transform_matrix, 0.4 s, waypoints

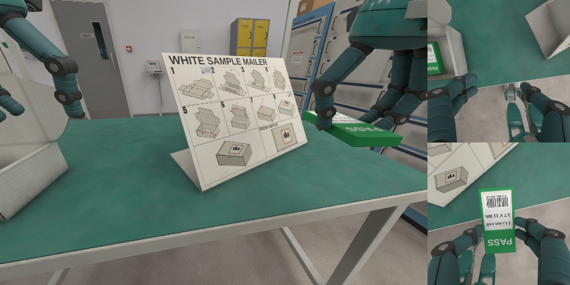R 410 -192 171, 15 0 -99, 0 -100 0, 51, tips 0 -34 145, 12 33 146, -12 34 146. L 399 225 193, 13 -1 -99, -2 -100 1, 74, tips 0 46 146, 12 -45 146, -12 -45 146. Base. Head 0 26. Camera 199 -1 238, 90 0 -44, 0 -100 0
right matrix: 0.989 -0.005 0.147 0.410 -0.005 -1.000 0.002 -0.192 0.147 -0.003 -0.989 0.171; gripper: 0.051; thumb: 0.000 -0.034 0.145; index: 0.012 0.033 0.146; middle: -0.012 0.034 0.146
left matrix: 0.991 -0.017 0.134 0.399 -0.016 -1.000 -0.008 0.225 0.134 0.005 -0.991 0.193; gripper: 0.074; thumb: 0.000 0.046 0.146; index: 0.012 -0.045 0.146; middle: -0.012 -0.045 0.146
base: 0.000 0.000 0.000
head: -0.001 0.450

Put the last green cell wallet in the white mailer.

right matrix: 0.989 -0.005 0.148 0.410 -0.005 -1.000 0.001 -0.192 0.148 -0.002 -0.989 0.172; gripper: 0.036; thumb: 0.000 -0.017 0.141; index: 0.012 0.020 0.143; middle: -0.012 0.020 0.144
left matrix: 0.991 -0.017 0.135 0.399 -0.016 -1.000 -0.009 0.226 0.135 0.006 -0.991 0.193; thumb: 0.000 0.047 0.146
base: -0.006 0.031 0.010
head: -0.009 0.445
